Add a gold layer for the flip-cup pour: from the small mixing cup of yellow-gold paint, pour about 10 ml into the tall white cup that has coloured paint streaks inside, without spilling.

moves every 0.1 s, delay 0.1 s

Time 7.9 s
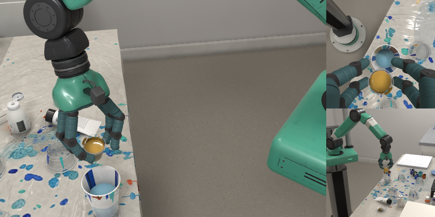C539 R472626374519595475421500438034t518475647i518525647m482526646r482474646e521523389

R499501494
hold
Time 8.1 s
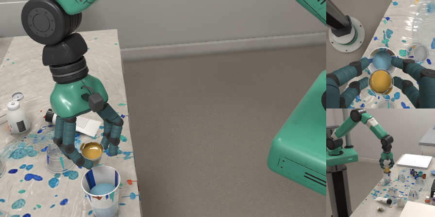C539 R471627371519595475421500438034t518475647i518525647m482526646r482474646e521523387

R500500500m500494499
hold
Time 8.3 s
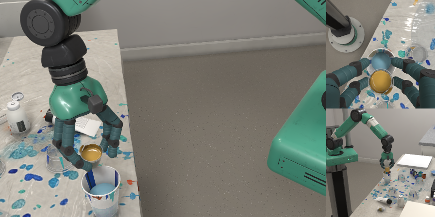C539 R471627371519595475421499438034t518475647i518525647m482526646r482474646e521523387

Rr500506499
hold
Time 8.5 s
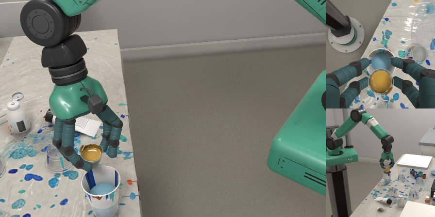C539 R471627371519595475421499438034t518475647i518525647m482526647r482474646e521523387

hold
Rm500493499
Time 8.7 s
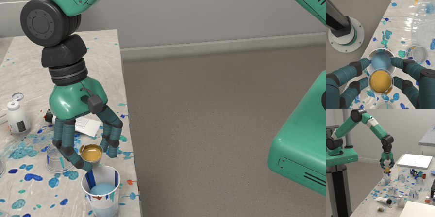C539 R471627371519595475421499438034t518475647i518525647m482526647r482474647e521523387

hold
R500500500502500501500r500507499
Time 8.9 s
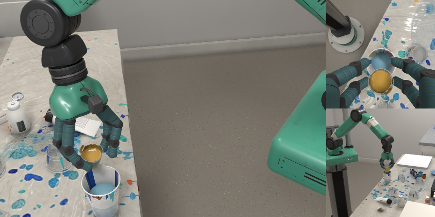C539 R471627371519595475421499438034t518475647i518525647m482526647r482474647e521523387

R500500499504500503500
R501500498507500505500
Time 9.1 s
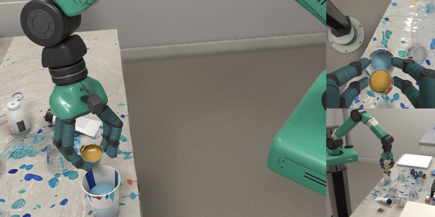C539 R471627371518595476421500438034t518475647i518525647m482525647r482474647e521523387

R502501497511500508500
R502503496514500510500r500507498
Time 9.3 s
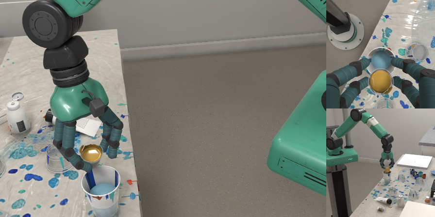C539 R471627371515597480421500438034t518475647i518525647m482526647r482474647e523521385

R502504496516500512500m500493498
R502504496516500513500
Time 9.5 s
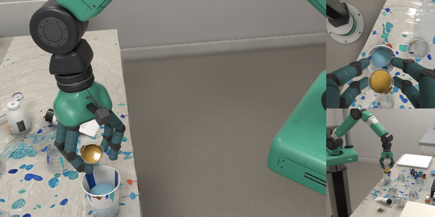C539 R472628370509599489421500438034t518475647i518525647m482526647r482474647e525519382

R503504496516500514500
R504504496517500513500
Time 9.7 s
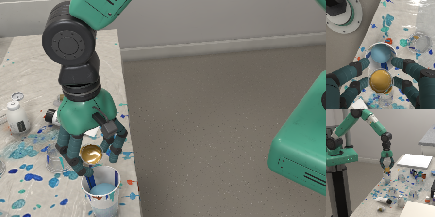C539 R472629370498600503421500439034t518475647i518525647m482526647r482474647e529515376

R503505496517500513500
R502506496515500512500
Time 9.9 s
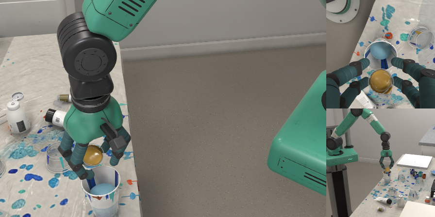C539 R472629370491599512421500438034t518475647i518525647m482526647r482474647e531515374

R502505497513500510500
R502504498510500508500m500493498r500507498
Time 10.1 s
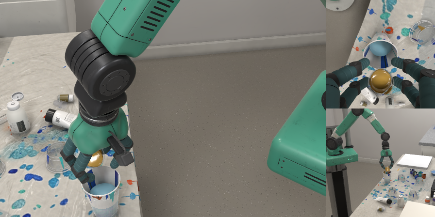C539 R472630369483596522421500438034t518475647i518525647m482525647r482474647e532514369

R501503499507500506500
R500502500504501504500
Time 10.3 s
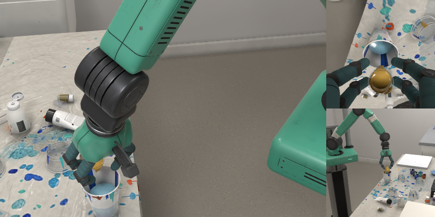C539 R473631369477593529421500438034t518475647i518525647m482525647r482474647e533515366

hold
R500500500501500500500
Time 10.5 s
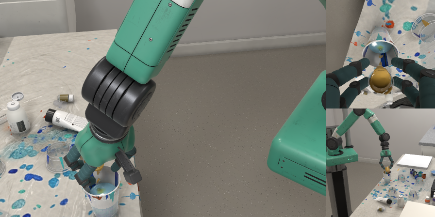C539 R473632369474591532421500439034t518475647i518525647m482525647r482474647e533515365

Rr500508498
hold
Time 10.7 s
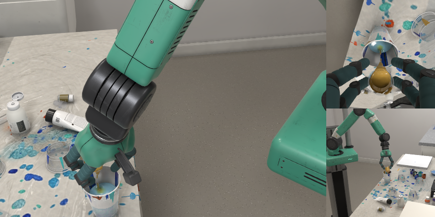C539 R473632369474591533421500439034t518475647i518525647m482525647r482474647e533515364

hold
hold
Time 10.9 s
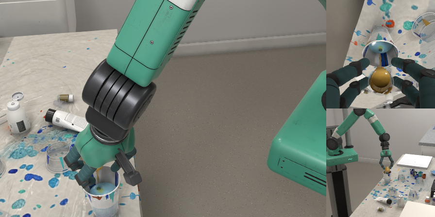C539 R473632369475591533421500438034t518475647i518525647m482526647r482475647e533515364

hold
hold
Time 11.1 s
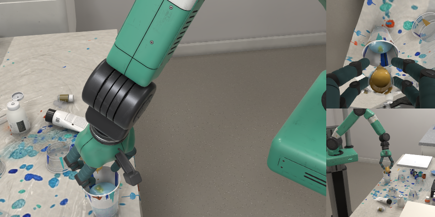C539 R473632369475591533421500438034t518475647i518525647m482526647r482475647e533515364

hold
Rr500508497
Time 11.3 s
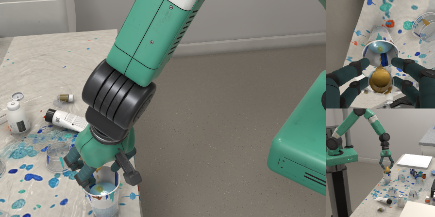C539 R473632369475591533421500438034t518475647i518525647m482526647r482475647e533515364

Rm500492497
hold
